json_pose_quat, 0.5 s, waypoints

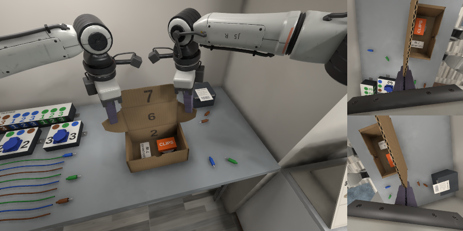R 545 -60 173, 5 -10 -99, 97 -25 8, 2. L 499 188 173, 3 13 -99, -87 -48 -9, 2. Base. Camera 150 -2 545, 70 -1 -72, -2 -100 0
{"right": {"position": [0.545, -0.060, 0.173], "rotation": [0.057, 0.791, 0.610, -0.011], "gripper": 0.002}, "left": {"position": [0.499, 0.188, 0.173], "rotation": [0.061, -0.861, 0.504, 0.020], "gripper": 0.002}, "base": [0.000, 0.000, 0.000]}

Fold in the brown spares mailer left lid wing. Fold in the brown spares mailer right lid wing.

{"right": {"position": [0.511, -0.043, 0.166], "rotation": [0.015, 0.972, 0.232, 0.041], "gripper": 0.001}, "left": {"position": [0.470, 0.157, 0.165], "rotation": [0.028, -0.998, 0.052, -0.038], "gripper": 0.000}}
